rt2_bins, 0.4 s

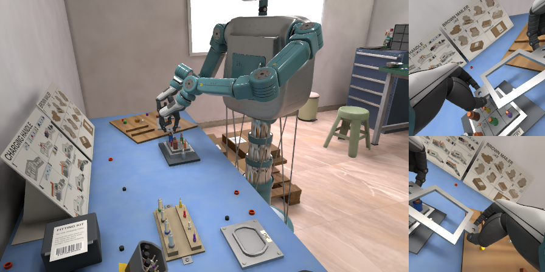R 411 -241 113, 8 16 -98, 90 -44 0, 12, tips 15 28 124, 15 64 125, 7 45 63. L 492 -79 112, -8 -15 -98, -90 44 0, 12, tips 15 -28 124, 15 -64 125, 7 -45 62. Base. Camera 1060 897 554, -56 -73 -39, -79 62 -2

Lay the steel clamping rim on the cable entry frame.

0 128 128 128 128 128 128 255 128 128 128 128 128 128 128 128 128 128 128 128 127 128 128 255 128 128 128 128 128 128 128 128 128 126 158 157
